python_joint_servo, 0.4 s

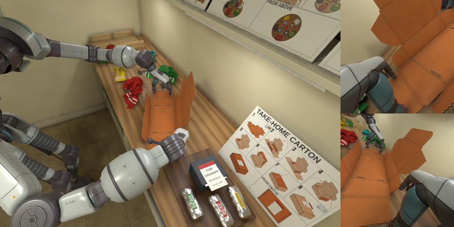R joints 78 39 -48 80 87 -64 -33, 829 -170 904, -1 16 -99, 52 84 14, 76, tips 21 -7 153, 21 124 154, 8 55 93. L joints 63 50 -38 102 48 -67 22, 768 295 882, 0 0 -100, -97 24 0, 57, tips 22 -5 153, 21 -111 154, 9 -54 93. Torso joints 461. Base. Camera 748 -696 1659, 5 71 -70, 100 -6 2
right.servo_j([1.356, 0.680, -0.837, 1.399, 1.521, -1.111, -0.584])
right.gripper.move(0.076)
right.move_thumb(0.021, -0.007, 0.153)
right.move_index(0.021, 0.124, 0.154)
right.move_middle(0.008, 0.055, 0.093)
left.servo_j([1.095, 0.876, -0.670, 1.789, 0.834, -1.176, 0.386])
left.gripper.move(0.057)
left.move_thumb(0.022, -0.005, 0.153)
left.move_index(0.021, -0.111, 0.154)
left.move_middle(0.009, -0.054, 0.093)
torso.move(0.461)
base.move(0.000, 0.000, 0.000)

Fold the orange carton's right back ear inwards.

right.servo_j([1.299, 0.735, -0.837, 1.542, 1.440, -1.033, -0.537])
right.move_index(0.022, 0.123, 0.154)
left.servo_j([1.066, 0.872, -0.675, 1.783, 0.795, -1.143, 0.408])
left.gripper.move(0.042)
left.move_thumb(0.030, -0.012, 0.154)
left.move_index(0.021, -0.108, 0.155)
left.move_middle(0.008, -0.054, 0.093)
torso.move(0.460)
